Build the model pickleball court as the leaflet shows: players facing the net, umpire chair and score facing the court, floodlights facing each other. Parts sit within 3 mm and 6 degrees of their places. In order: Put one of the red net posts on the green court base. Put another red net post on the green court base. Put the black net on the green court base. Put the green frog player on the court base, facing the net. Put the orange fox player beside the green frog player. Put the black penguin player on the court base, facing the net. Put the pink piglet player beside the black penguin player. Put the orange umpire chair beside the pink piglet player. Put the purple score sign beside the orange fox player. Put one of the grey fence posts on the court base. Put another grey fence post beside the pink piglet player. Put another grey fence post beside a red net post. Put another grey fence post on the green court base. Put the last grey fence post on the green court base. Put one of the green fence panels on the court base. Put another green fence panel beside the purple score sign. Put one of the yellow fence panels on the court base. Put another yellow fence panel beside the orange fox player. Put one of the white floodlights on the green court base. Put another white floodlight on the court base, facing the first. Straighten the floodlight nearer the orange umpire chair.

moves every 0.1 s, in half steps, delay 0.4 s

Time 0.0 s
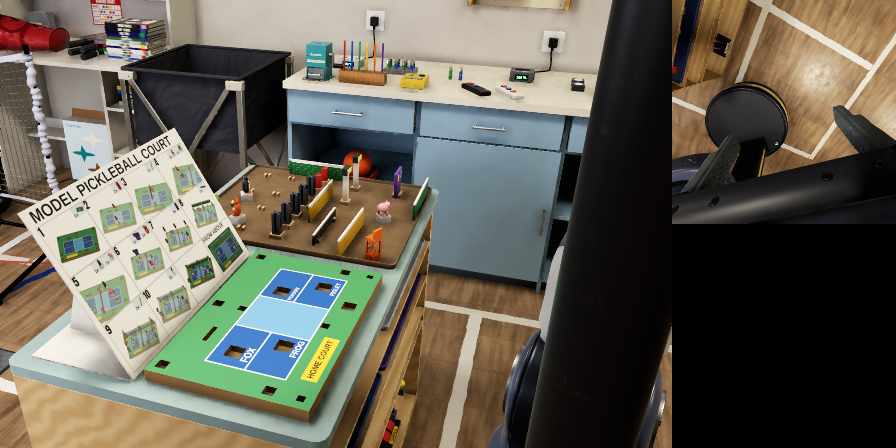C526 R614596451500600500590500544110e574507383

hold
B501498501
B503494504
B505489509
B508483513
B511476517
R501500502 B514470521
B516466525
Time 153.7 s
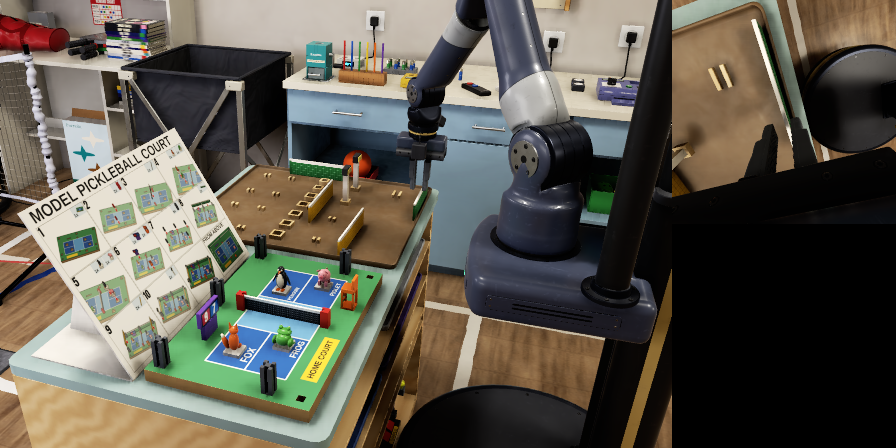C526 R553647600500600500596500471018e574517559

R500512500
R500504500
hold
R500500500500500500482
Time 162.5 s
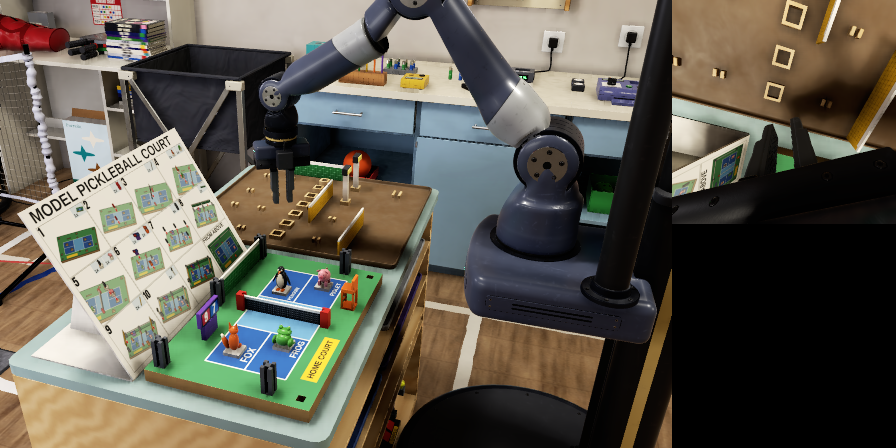C526 R476638560500600499595500530018e539527536

R534502600502468499500
R537500603502468499500
R534500603500468500500
R534500600501468502500
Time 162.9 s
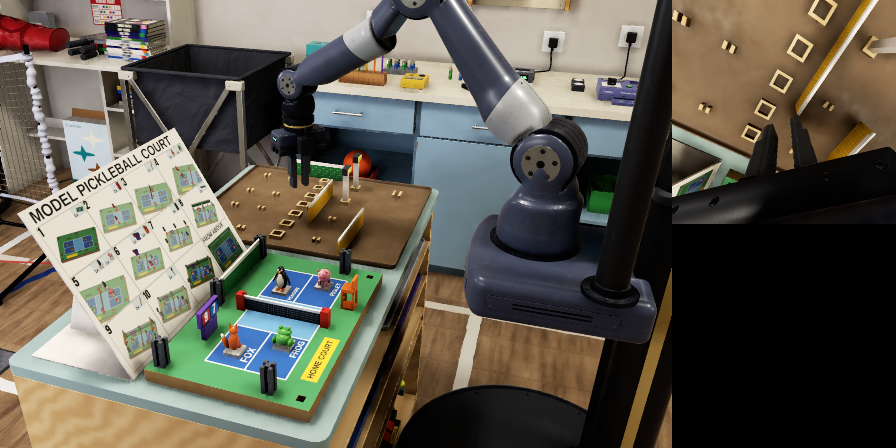C526 R483638579500600499587500550018e542529547

R534502600501468502500
R536502601500466500500
R533504601502468499500
R534506603502468499500
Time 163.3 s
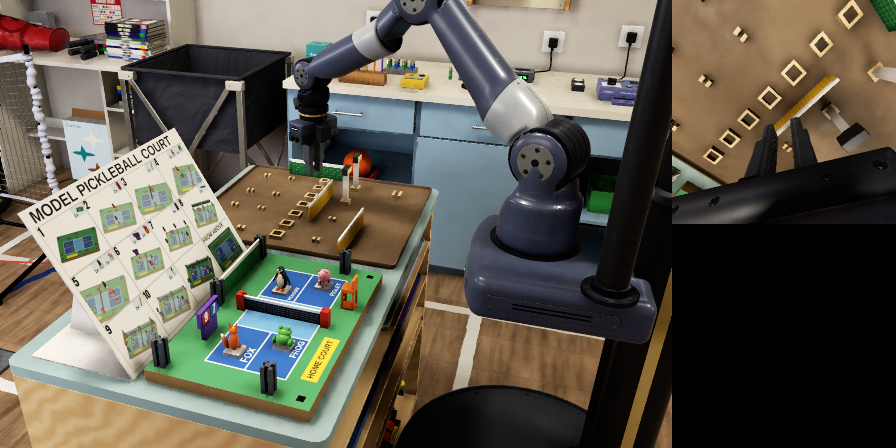C526 R491638604500600499570500571018e545533558

R532510597500468500500
R530518588501470502500
R524526570503478500500
R515532542502488499500
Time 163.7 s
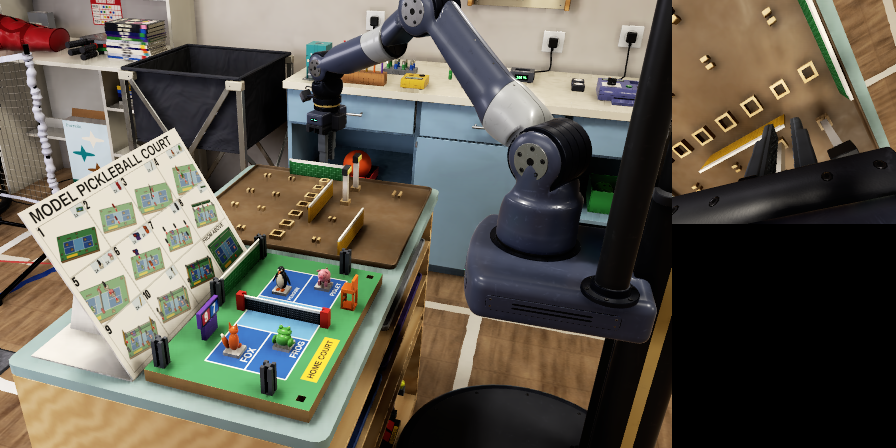C526 R498639627500600499550500586018e548540570

R509526521500494500500
hold
R500500500
hold
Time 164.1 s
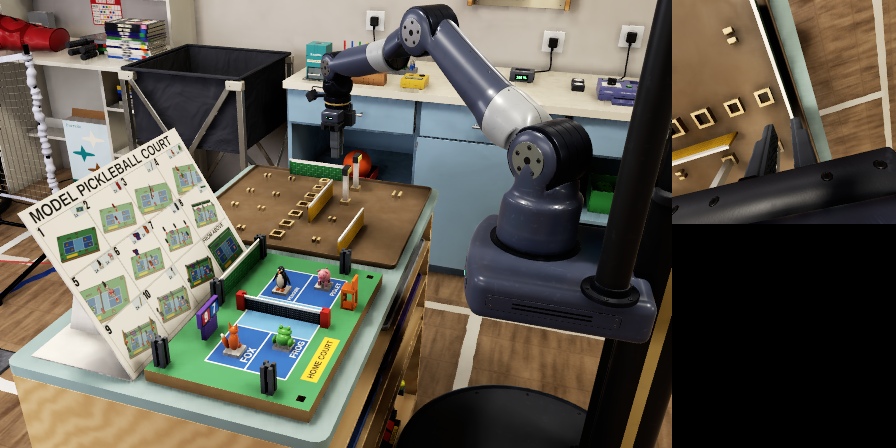C526 R504644644501600499533500594018e550552580

hold
hold
hold
R500498497
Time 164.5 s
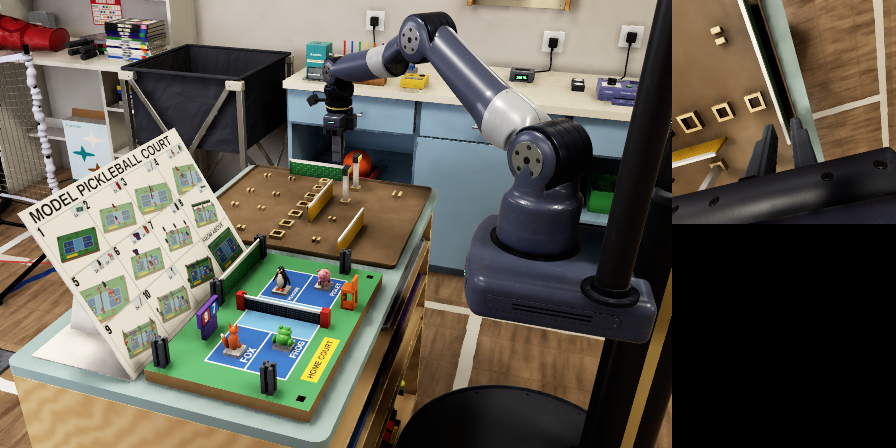C526 R504647646500600499531501595018e550556583

R501498494
hold
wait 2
R500512500
R499526498
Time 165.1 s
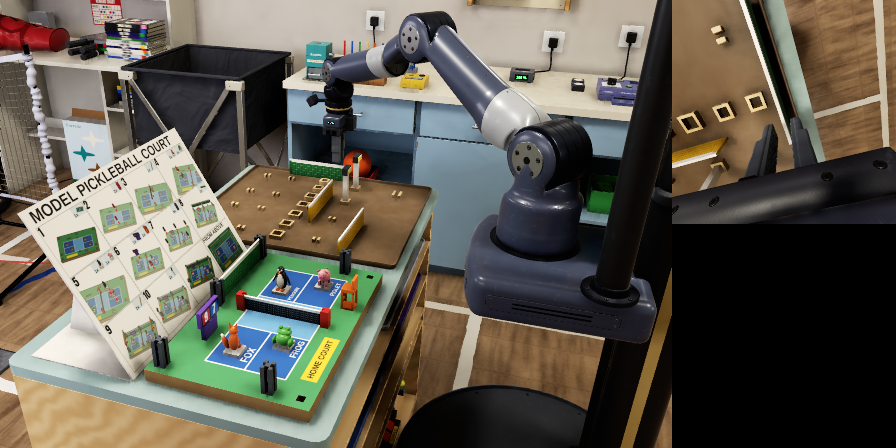C526 R504647645500600499531501595018e550556582

R499534498
R500530497
R502522499
R502512499
hold
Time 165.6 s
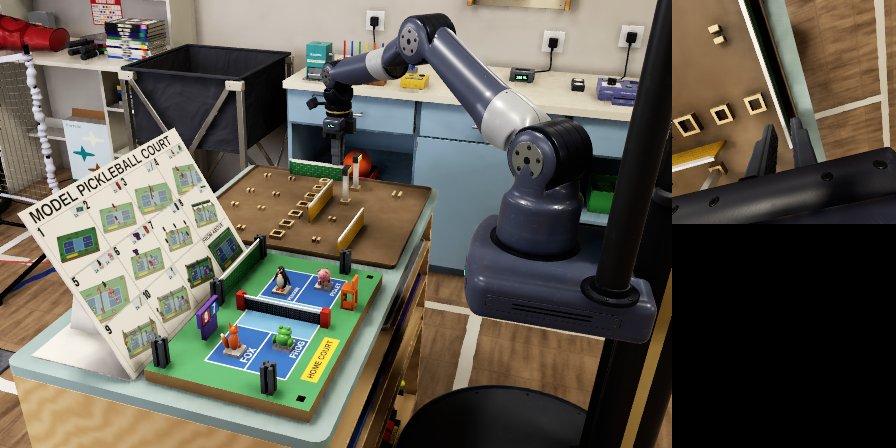C526 R504650645500600499531501595018e549557583

hold
R502498499501500502482
hold
hold
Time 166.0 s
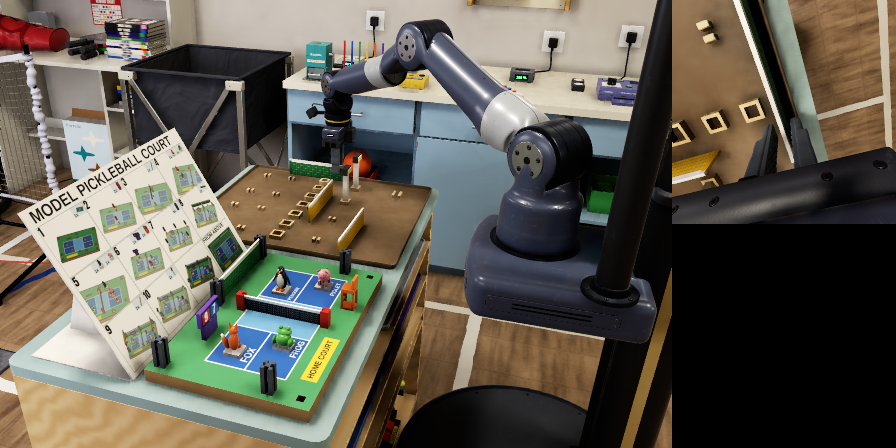C526 R504655645500600499531501595018e549560584

hold
hold
hold
R500470497
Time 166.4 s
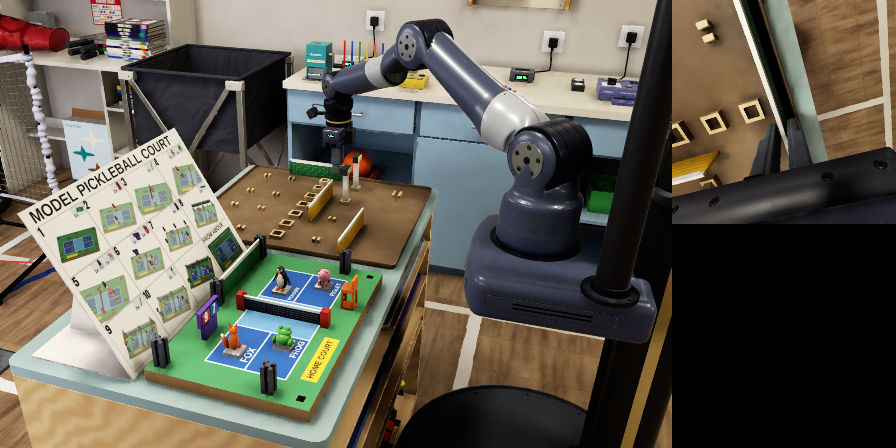C526 R504655645500600500531500595006e549559584

R502438499
R502410499
R500400497
R496394485500496500500
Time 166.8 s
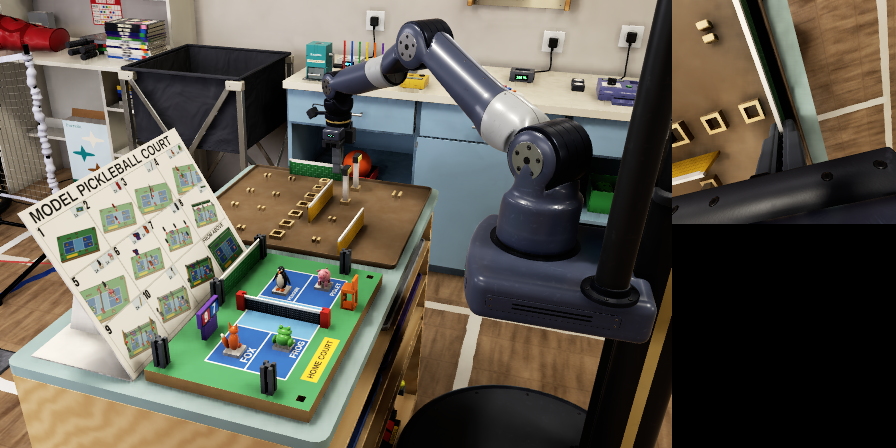C526 R504655645500600499531501595003e549559584

R492400471499488498500
R483420442499480498500
R475446416500476500500
R469466398500474500500
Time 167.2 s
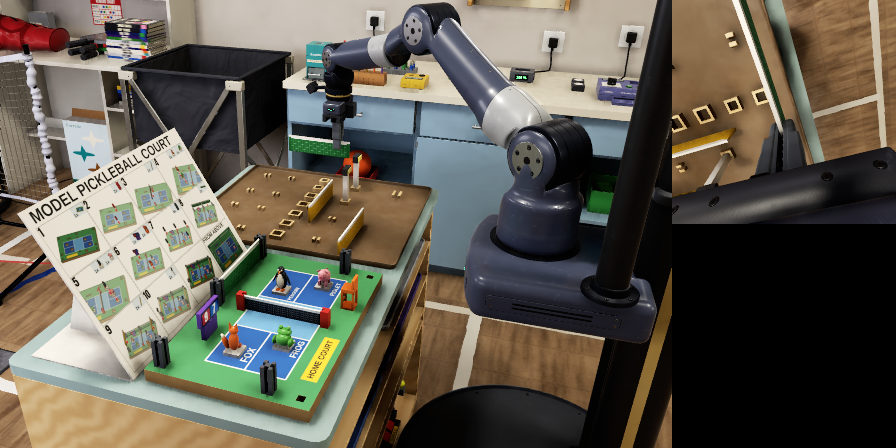C526 R503636645500600500531500595003e551551581

R469482395500472500500
R466494395500472500500
R466496395500472500500
R466498395498472501500
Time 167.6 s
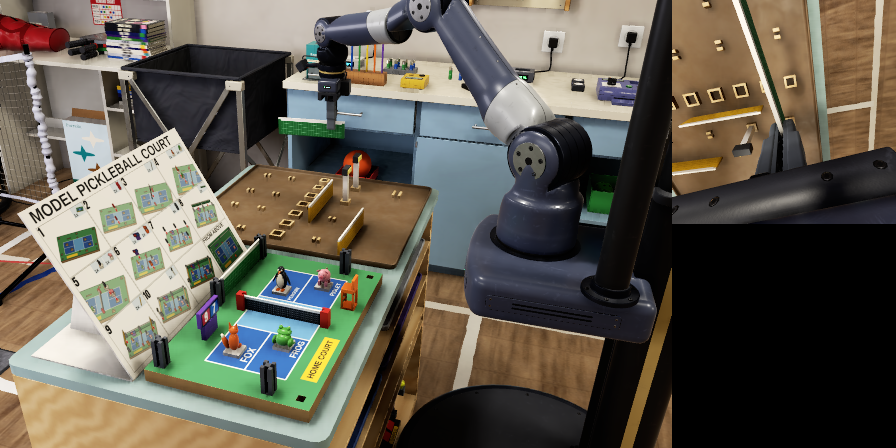C526 R499620631500600500516500599003e552538571

R468498396498474501500
R469498395498474501500
R468498393500472500500
R468498396500474500500
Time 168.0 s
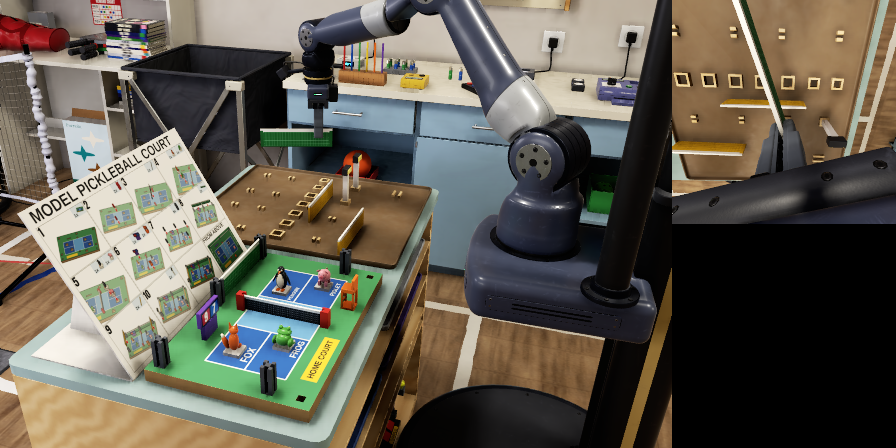C526 R491619608500600500495500600003e551528558

R468498396498474501500
R469498398497472500500
R468498396500472500500
R468498396500474500500
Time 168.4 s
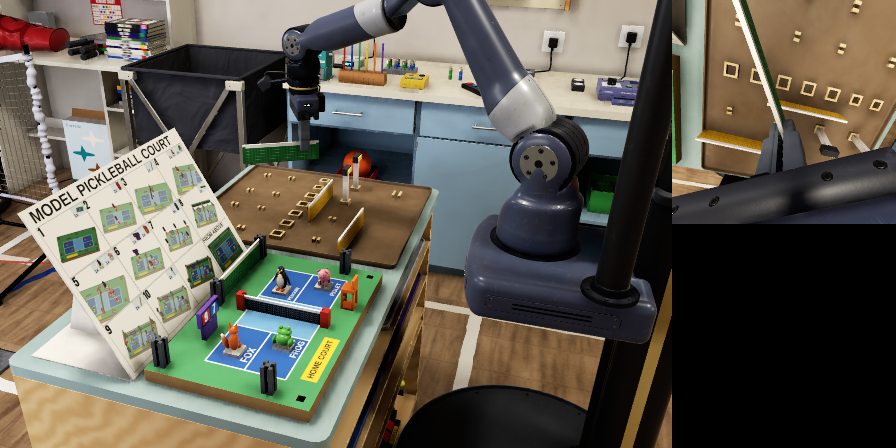C526 R484619585500600500475500597003e549523547

R468498396498474501500
R468498396498472501500
R468498396498472501500
R466498395498474501500
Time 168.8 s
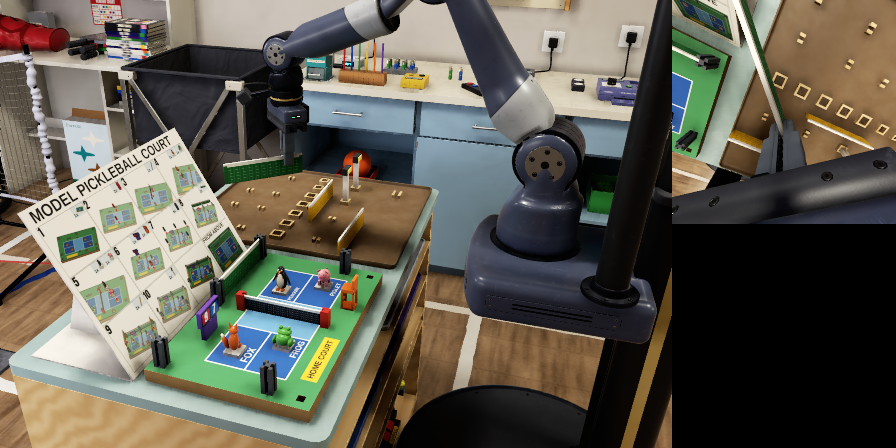C526 R477619562500600501455500590003e547521536

R468498396498474501500
R466498395500472500500
R468498396500472500500
R467498399498474501500
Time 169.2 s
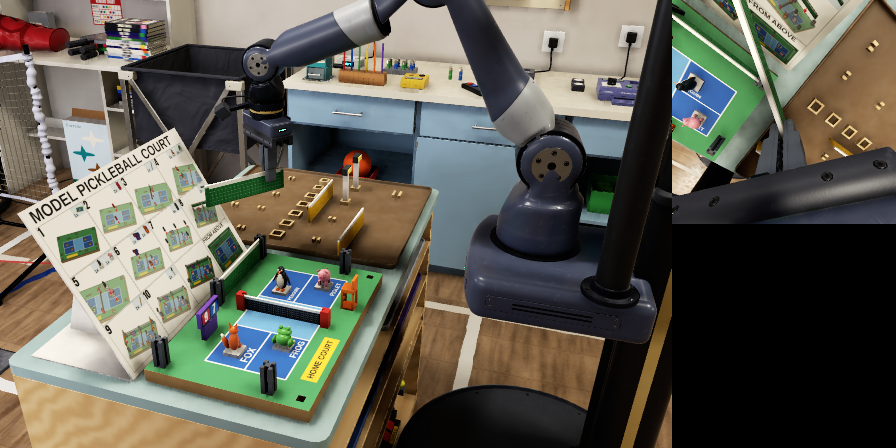C526 R469619539500600500438500579003e544521527

R466500395498472501500
R468502396497472500500
R467504399498474501500
R467514399498474501500
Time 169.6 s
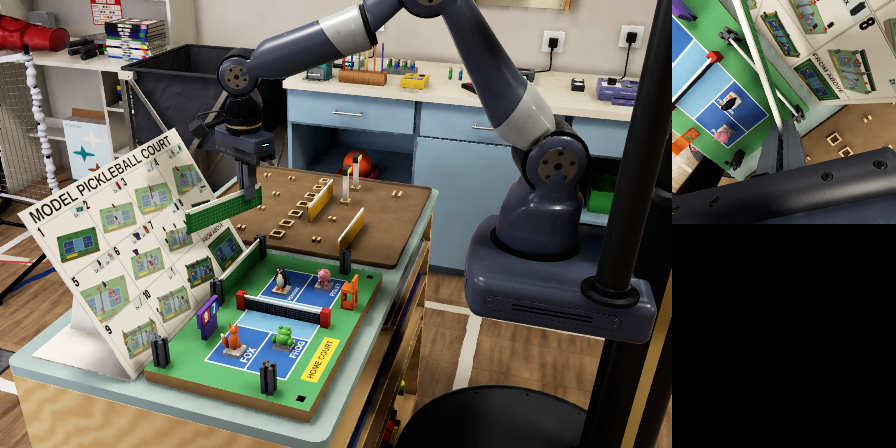C526 R463619519500600500425500566003e539523517

R470528402500474500500
R476548423500476500500
R484560447498480501500
R493560475498488501500
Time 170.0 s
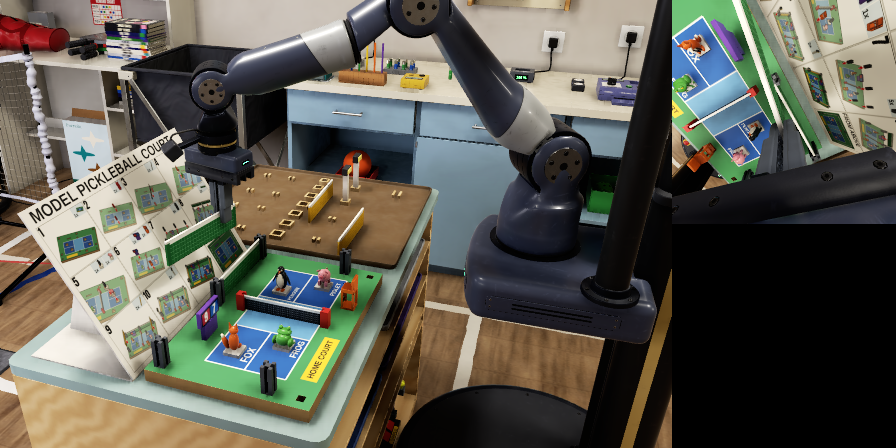C526 R454620494500600500412500547003e533529507

R499546493
R503526500
hold
R501498502
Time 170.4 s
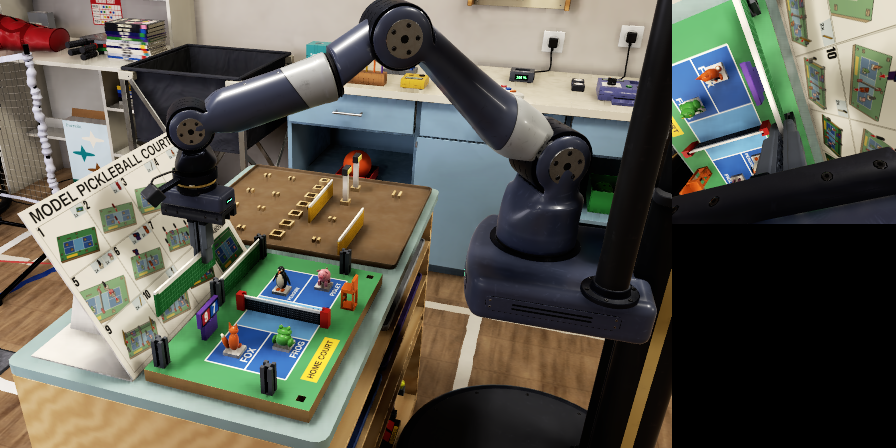C526 R449631478501600500405501532003e526540498

hold
hold
R501502502
R501508502
R501510502
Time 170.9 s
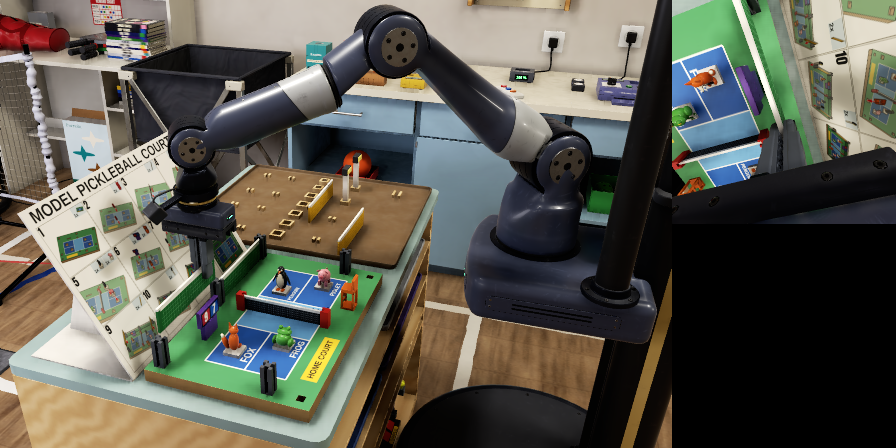C526 R449636478500600500405500531003e524542497

R504508502
R504510502
R502512503
R502510503
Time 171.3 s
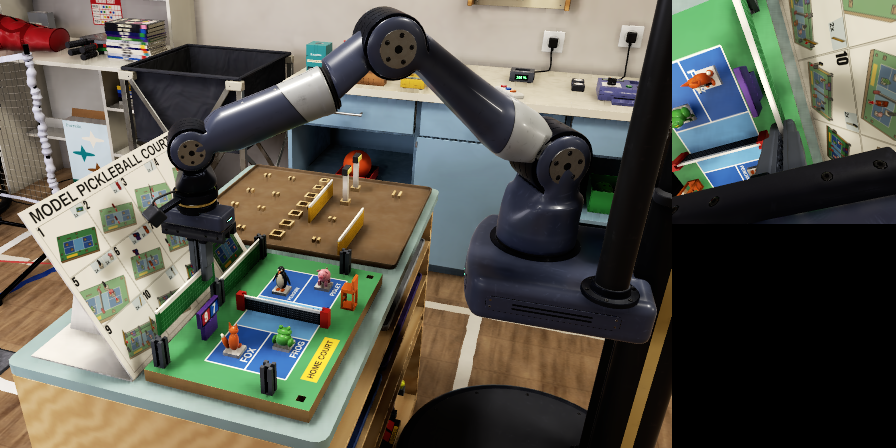C526 R449638478500600500405500531003e524543497

hold
hold
R504516502
R504530502
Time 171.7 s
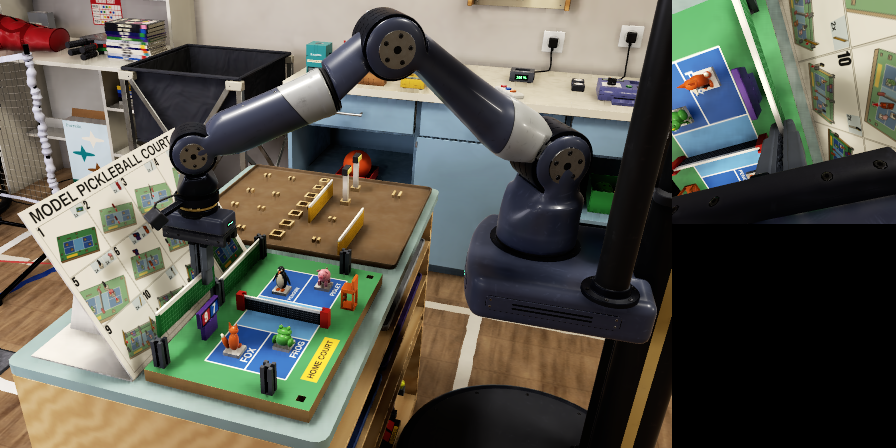C526 R449640478500600498405500531003e523543497

R504536502
R504534502
R504534502
R504532502
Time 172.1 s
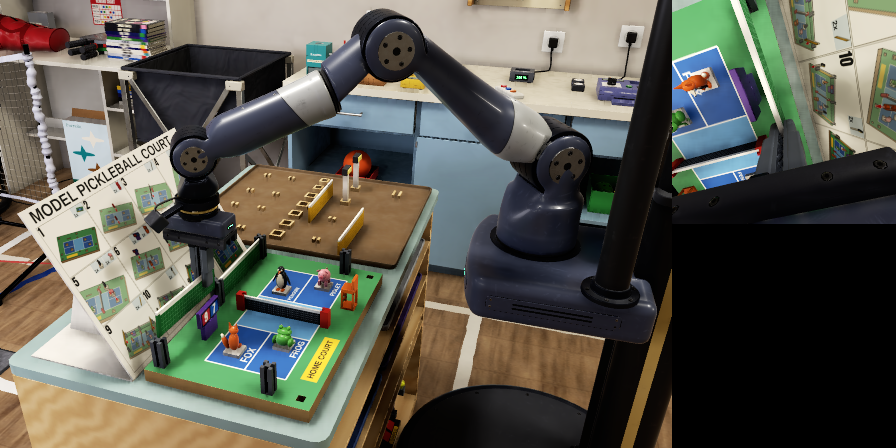C526 R449642478500600498405500532003e523544497

R503522500
hold
hold
R503484500
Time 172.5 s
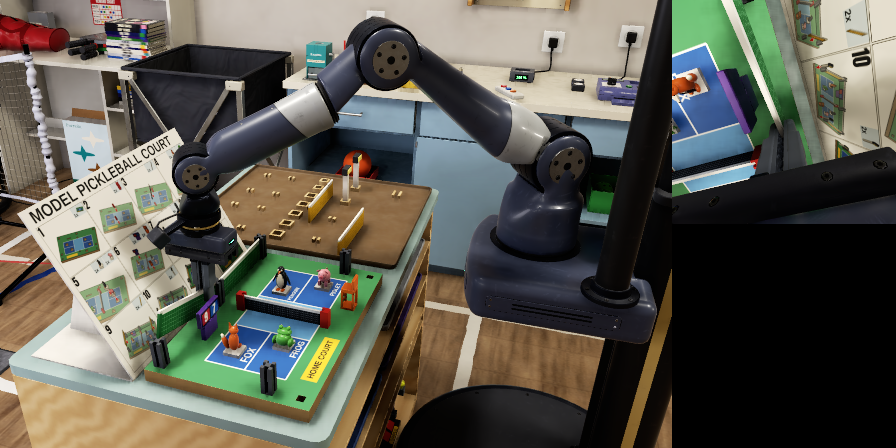C526 R449648478500600498405500532004e521547497

R503454500
R501434502
R502440503
R502466503
hold
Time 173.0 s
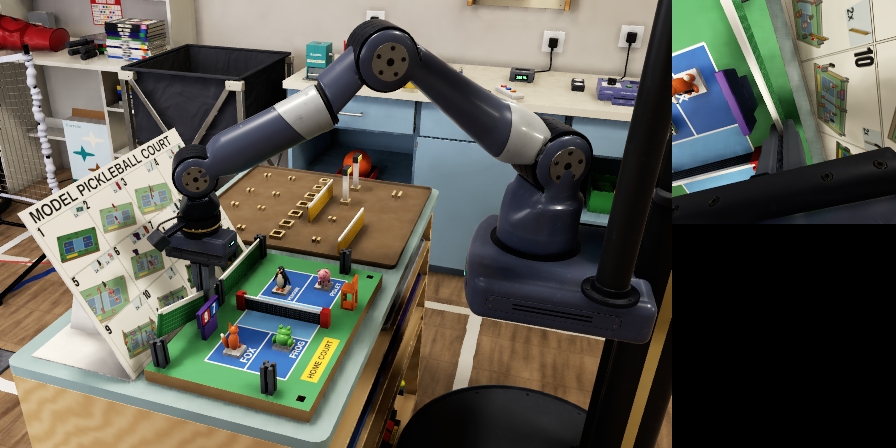C526 R449648478500600499405501532003e521547497

R501496502
hold
hold
R503498500
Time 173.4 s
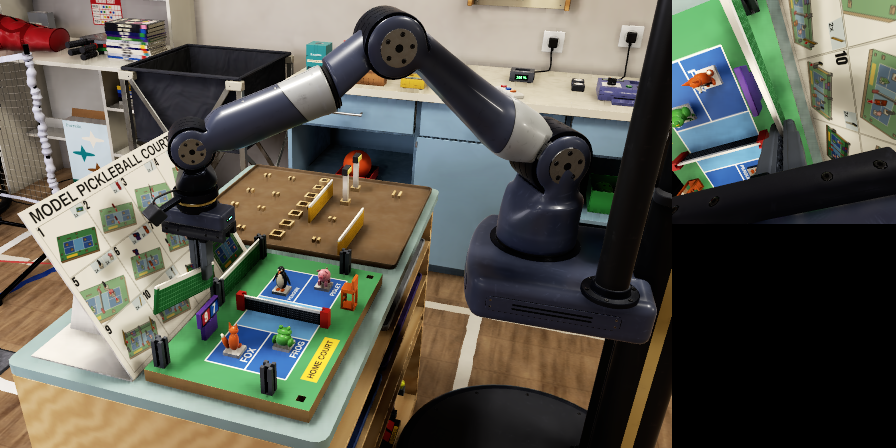C526 R449637478500600500405500531003e524543497

R504498502
hold
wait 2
R502498503510500497500
R504498505518500494500
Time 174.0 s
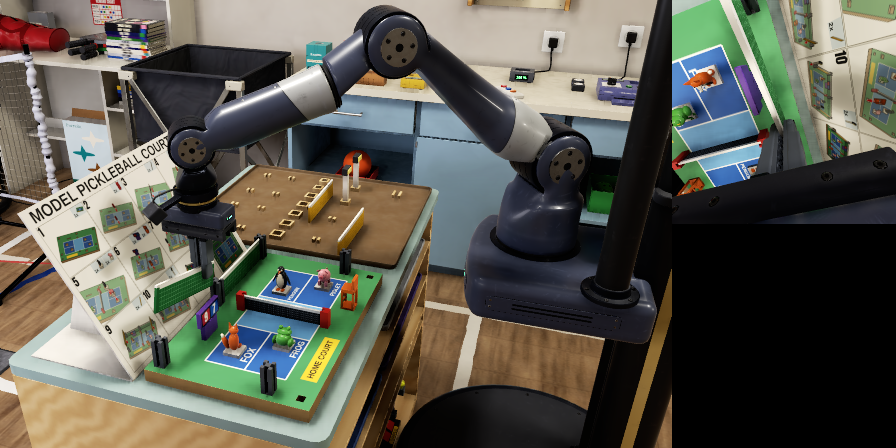C526 R449637478500600500405500531003e524542497

R502498503522500493500
R504496505524500492500
R502496503524500492500
R502496503522498493500
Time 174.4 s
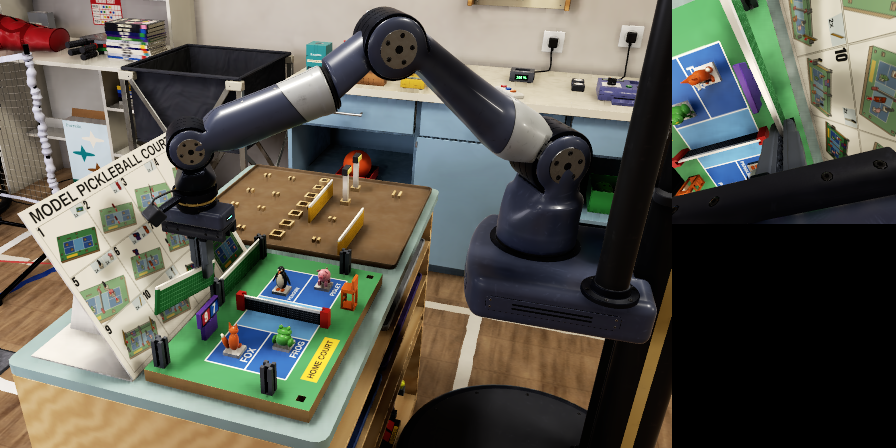C526 R449637478501600502405500532003e524543496

R502498503
R504498502504500499500
hold
hold
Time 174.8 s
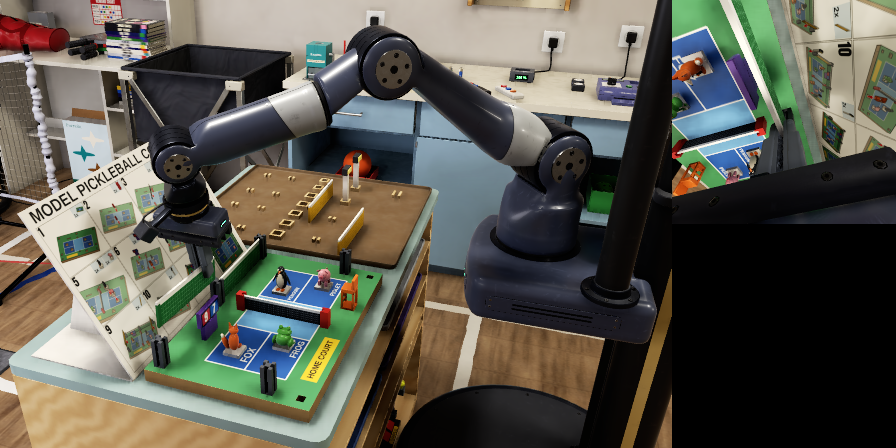C526 R450636479507598520405501531003e521549492

R501504502498500501500
R503510500
R503510500
R503510500
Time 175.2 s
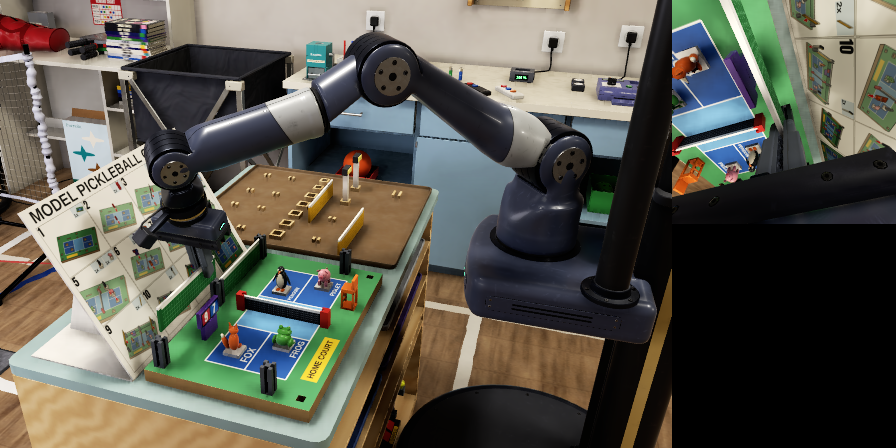C526 R450636479509596526405501531003e521551490

R501510502
R501510502
R501506502498500501500
hold
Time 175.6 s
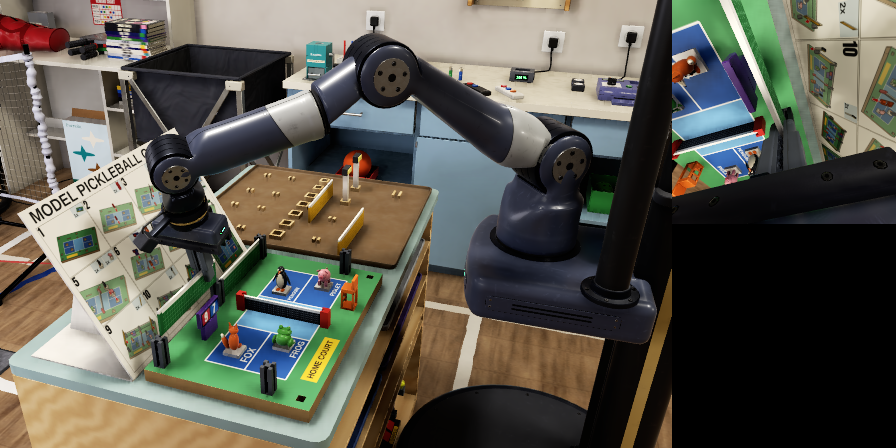C526 R450638479509596525405500531003e520552490

hold
hold
R503482500
R503470500
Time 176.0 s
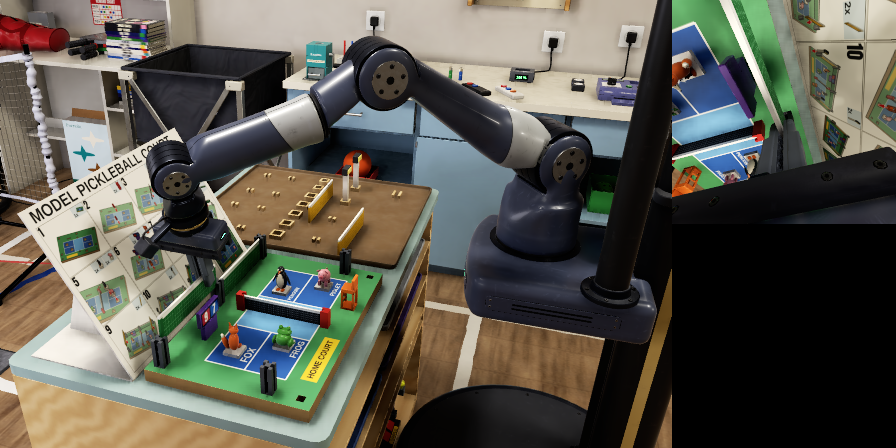C526 R450641479509597525405500531003e520553490

R503478500
hold
R501498502
hold
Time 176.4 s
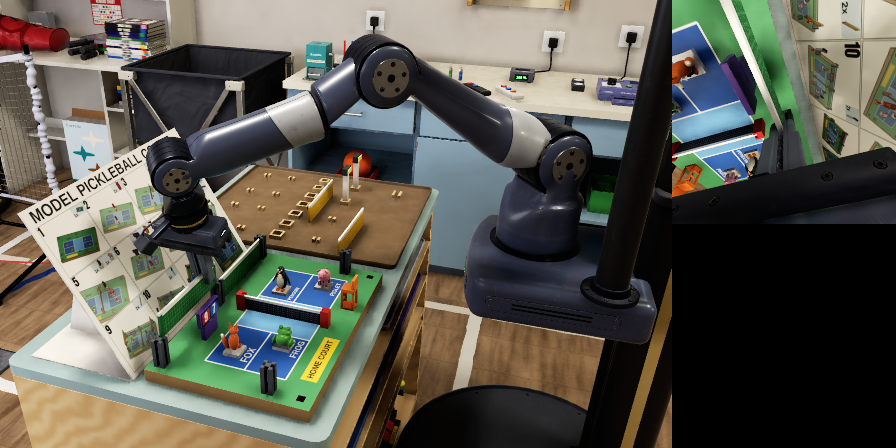C526 R450639479508597525405500531003e520552490

hold
R501502502
R501506502
R502508503
R504508502
R503510500
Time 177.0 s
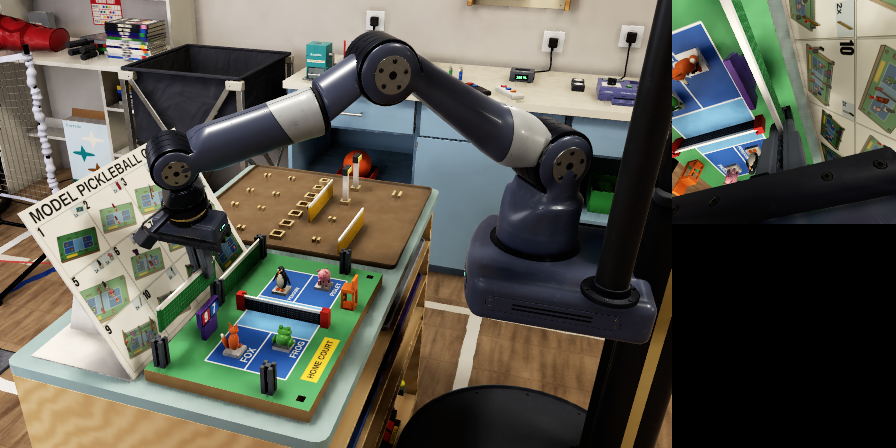C526 R450637479508597524405500531003e521551490

R502512499
R501506502
R501500502
hold
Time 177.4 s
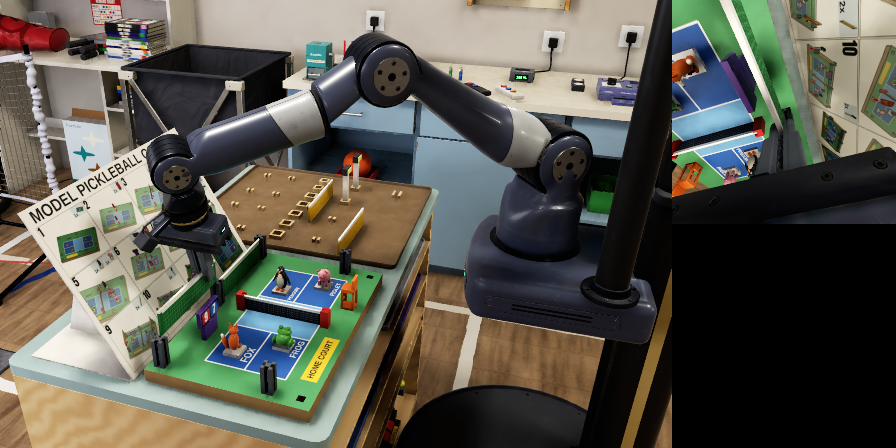C526 R450639479508597525405500531003e520552490

hold
R503510500
R503524500
R501530502
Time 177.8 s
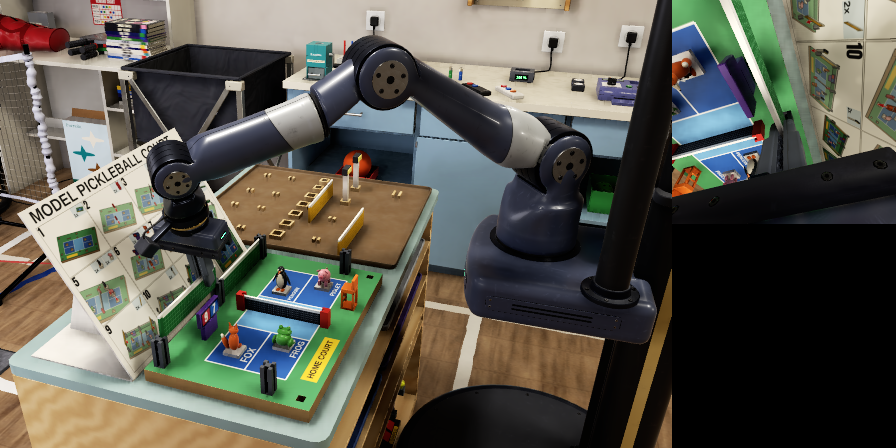C526 R450641479508597524405500531003e520553490

R501530502
R501530502
R503526500498500501500
R503516500
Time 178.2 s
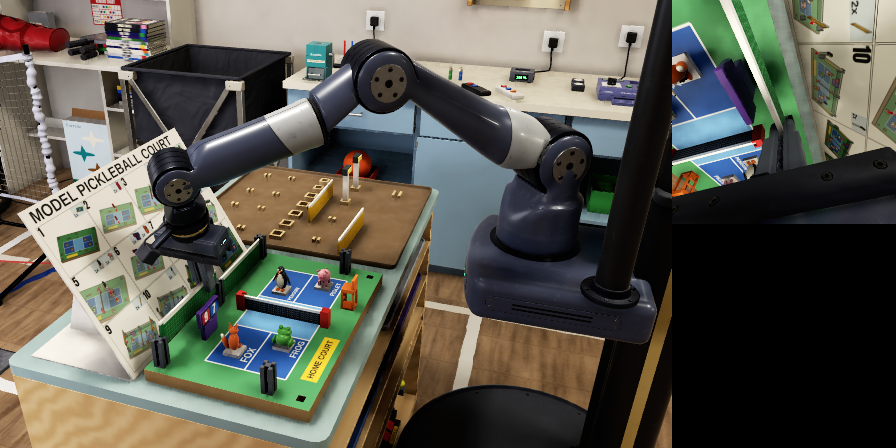C526 R450644479508597525405500531003e519554490

hold
hold
R502502503499500498510
hold
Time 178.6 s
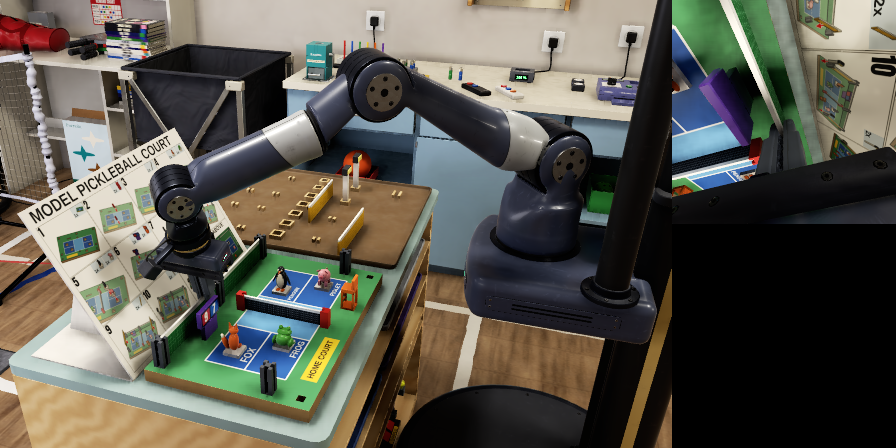C526 R450650479508597524405500531003e518557489

R501500502
hold
R503482500
R503458500
R508440517498500501500
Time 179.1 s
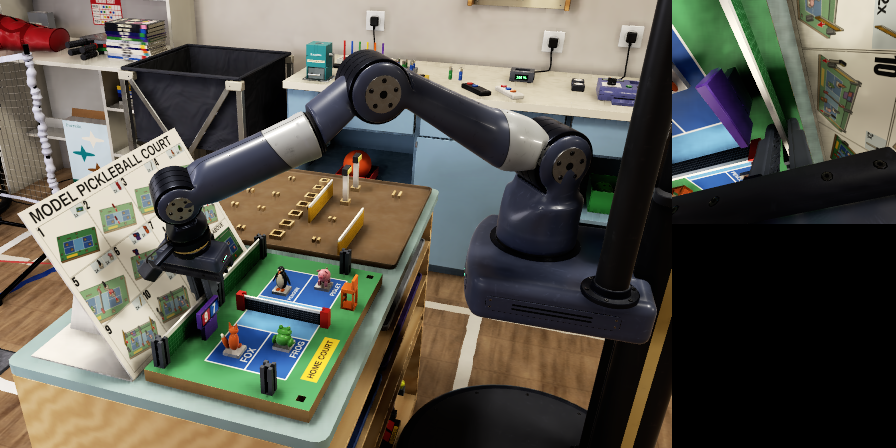C526 R450651480509597524405501531013e518558489

R518438547
R529452574496500501505
R535472591494500502500
R539488596494500502500
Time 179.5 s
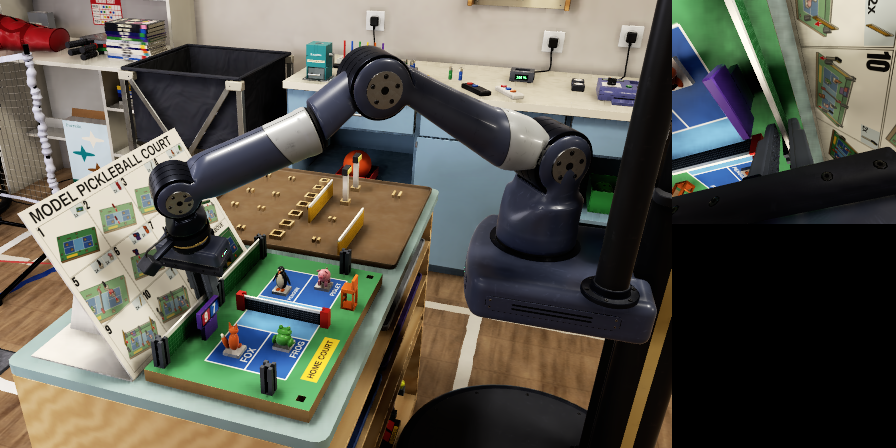C526 R450647479509597524405501531013e519556490

R539494599496500501500
R539498599496500501500
R538500597494500502500
R539500599494500502500
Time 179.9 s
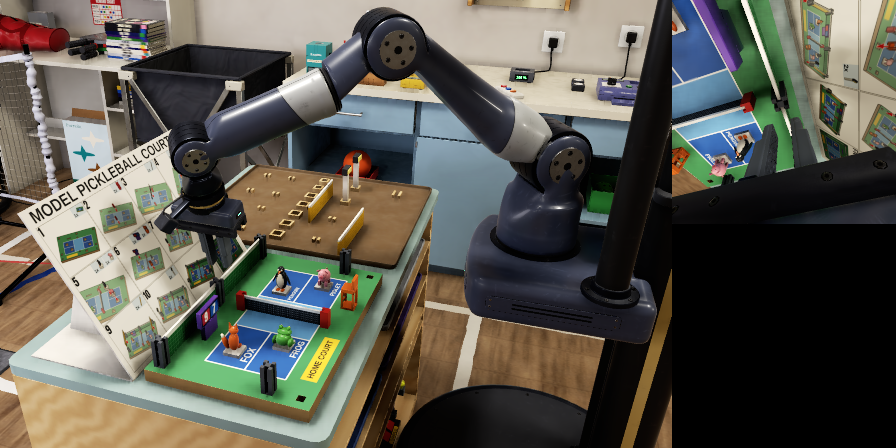C526 R454638491508597522405501531018e524542498

R539500599496498501500
R539500599497498502500
R539502599497500502500
R539502599494500502500
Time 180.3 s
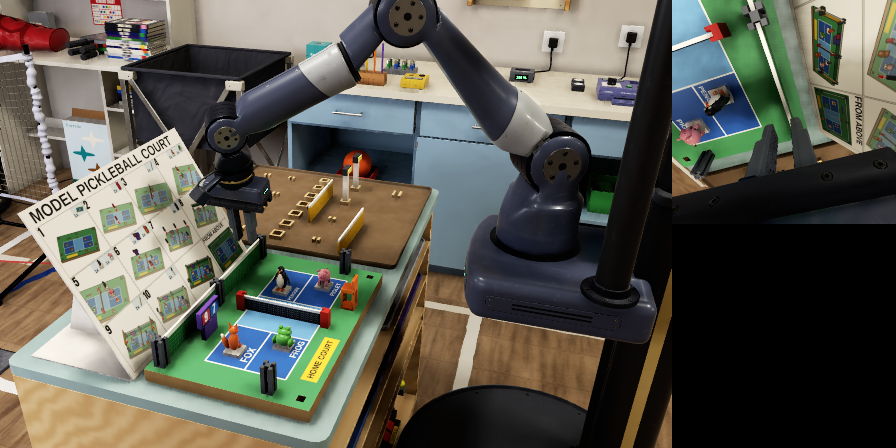C526 R463637515506598517405501531018e530532510

R539500596494500502500
R539500599496500501500
R539502599496500501500
R538502597496500501500
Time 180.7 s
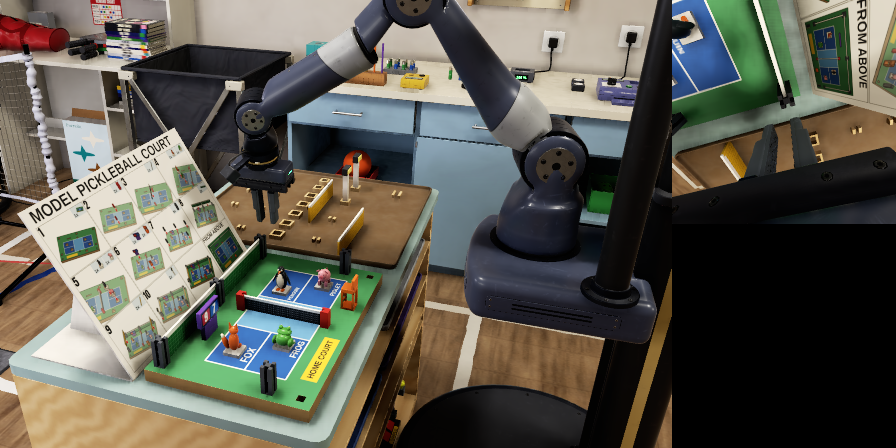C526 R471638537504599513405500530018e535527522

R539500599496500501500
R538500597494500502500
R539502599
R539504599497500502500
